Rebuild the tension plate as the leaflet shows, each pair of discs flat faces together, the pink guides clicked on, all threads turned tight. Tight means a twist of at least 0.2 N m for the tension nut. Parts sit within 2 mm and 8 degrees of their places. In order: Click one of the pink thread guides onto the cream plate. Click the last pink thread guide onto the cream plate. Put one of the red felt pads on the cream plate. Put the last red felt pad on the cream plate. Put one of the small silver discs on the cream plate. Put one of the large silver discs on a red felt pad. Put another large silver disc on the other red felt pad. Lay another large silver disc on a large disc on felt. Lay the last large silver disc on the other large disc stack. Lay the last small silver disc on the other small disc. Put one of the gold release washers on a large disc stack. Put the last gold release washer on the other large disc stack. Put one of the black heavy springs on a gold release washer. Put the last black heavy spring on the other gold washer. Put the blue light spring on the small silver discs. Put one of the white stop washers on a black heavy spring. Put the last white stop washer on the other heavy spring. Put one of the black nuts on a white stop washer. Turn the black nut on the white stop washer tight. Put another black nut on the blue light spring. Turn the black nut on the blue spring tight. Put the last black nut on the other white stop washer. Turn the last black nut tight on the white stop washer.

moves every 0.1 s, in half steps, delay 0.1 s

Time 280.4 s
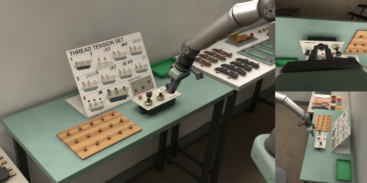C530 R540679565476596517443500418024e607567506

R477492517500440500500
R477492517500438500500
R477492517500438500500
R479492516500438500500
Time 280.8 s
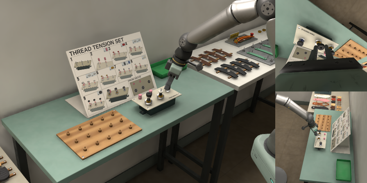C530 R535677568471596505486500401024e608569516

R479494516500440500500
R479494516500444500500
R484500513500456500500
R489508508500470500500
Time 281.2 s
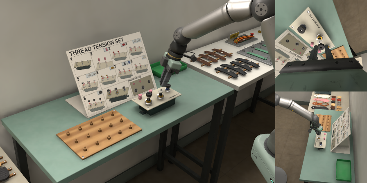C530 R531676572472596492526500404024e607574525

R494512503500484502500
R498512502
hold
R500502498
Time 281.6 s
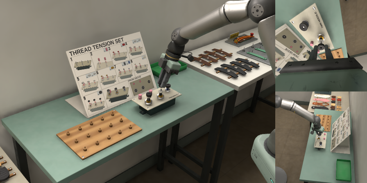C530 R530678572472595490533500406024e606575527

hold
hold
hold
R500508500
R500514498
